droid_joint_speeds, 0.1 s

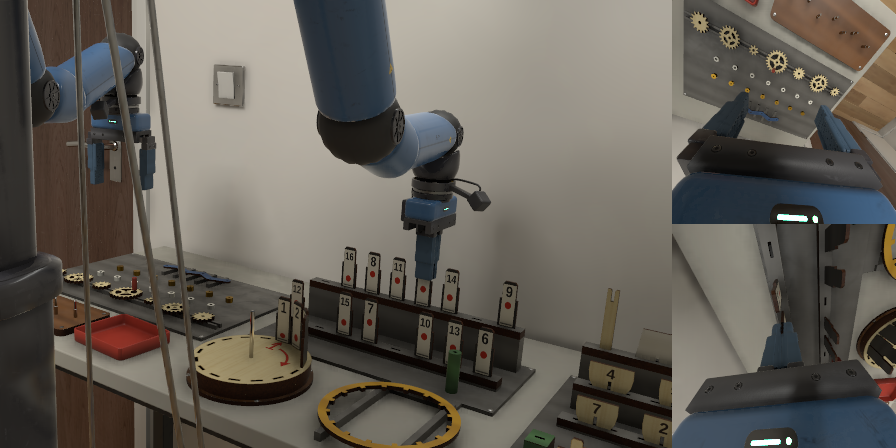R joints 7 23 68 0 -91 -82, 568 -274 131, 0 0 -100, -97 26 0, 3. L joints 9 23 84 0 -107 -9, 565 296 224, 0 0 -100, 0 100 0, 94. Torso joints 845. Base. Camera -555 -462 455, 93 29 -22, 31 -95 6

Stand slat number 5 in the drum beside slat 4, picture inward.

[0.00, 0.00, 0.08, 0.00, -0.08, 0.00, 1.00, 0.00, 0.00, -0.01, 0.00, 0.00, 0.00, 0.00, 0.000, 0.000, 0.000, 0.00]
